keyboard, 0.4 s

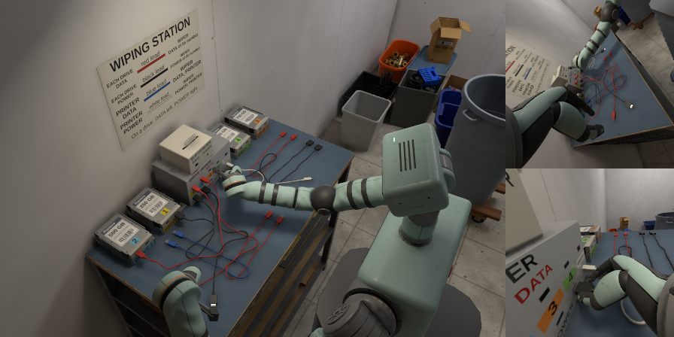R -111 1093 1041, -62 63 47, 63 5 77, 8, tips 12 26 104, 13 54 105, 5 38 53. L -150 899 467, -17 99 2, -13 0 -99, 11, tips 13 -23 104, 13 -56 105, 5 -37 62. Base. Camera 1132, 0 71 70, 100 0 0

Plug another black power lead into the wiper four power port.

R> a2 w1 k1 e2 j1 x8
